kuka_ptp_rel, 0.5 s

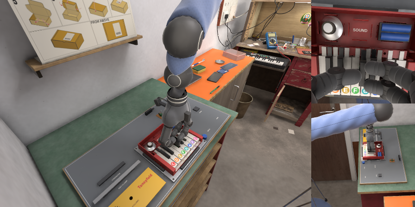R joints 106 24 -124 111 -60 4 -71, 689 -84 67, 0 0 -100, -43 -90 0, 3, tips 0 -14 159, 15 11 161, -15 12 160. Torso joints 713. Camera 629 293 524, 25 -75 -60, -96 -29 -4

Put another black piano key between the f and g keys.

PTP_REL {A1 -0.45, A2 -0.15, A3 -0.64, A4 -0.32, A5 1.24, A6 -0.41, A7 0.29}
GRIP(0.6)
